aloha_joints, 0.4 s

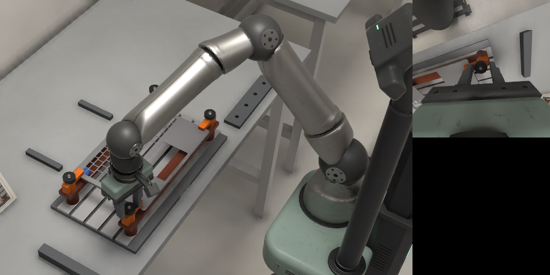R joints -4 36 61 96 -34 68 -95, 399 374 101, 0 0 -100, 21 98 0, 39. Torso joints 447. Base. Camera -190 1128 1349, 32 -60 -73, -85 -52 5
[-0.070, 0.637, 1.057, 1.673, -0.590, 1.190, -1.652, 0.36, 0.447, 0.000, 0.000, 0.000]

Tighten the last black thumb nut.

[-0.019, 0.694, 1.160, 1.676, -0.673, 1.230, -2.096, 0.22, 0.447, 0.000, 0.000, 0.000]
